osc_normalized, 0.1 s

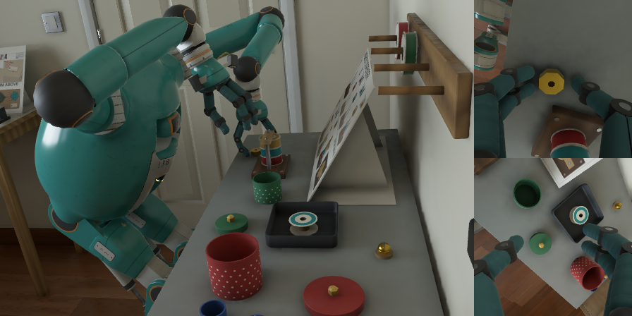R 429 -241 971, 38 1 -92, 80 -50 33, 71, tips 0 -45 145, 12 44 147, -12 43 147. L 370 90 780, 1 -1 -100, 93 35 0, 43, tips 0 31 146, 12 -30 147, -12 -29 146. Base. Camera 735 -1157 1287, -30 88 -38, 95 27 -12

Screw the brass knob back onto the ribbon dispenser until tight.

[0.000, 0.000, 0.000, 0.000, 0.000, 0.000, -0.13, 0.000, 0.000, 0.000, 0.000, 0.000, 0.000, 0.000, 0.000, 0.000, 0.000, 0.000, 0.000, 0.000, 0.000, 0.000, 0.68, 0.000, -0.027, 0.000, 0.000, 0.027, 0.000, 0.000, 0.025, 0.000, 0.000, 0.000, 0.000]
